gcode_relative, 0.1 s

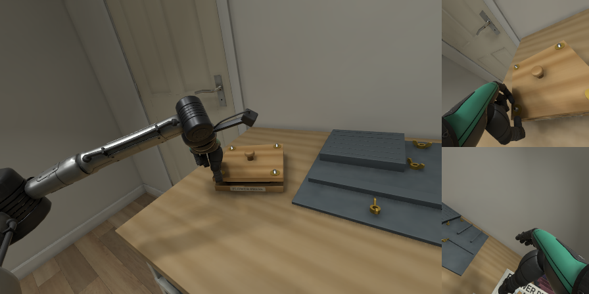R 449 -341 338, 43 0 -90, 90 0 43, 96, tips 15 -12 123, 21 106 124, 4 106 125, -13 107 122, -28 104 102. L 537 382 43, 1 1 -100, -74 -67 -2, 17, tips 17 -24 107, 17 -69 108, 6 -44 70, -10 -42 61, -22 -41 55. Base. Head 39 11. Camera 217 59 332, 67 62 -42, 60 -78 -20

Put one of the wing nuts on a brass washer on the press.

T2 G91 G1 X0.2 Y0.0 Z0.6 A0.0 B0.0 C0.0 S17.4
T2 M100 (little) 0.4 0.6 1.7
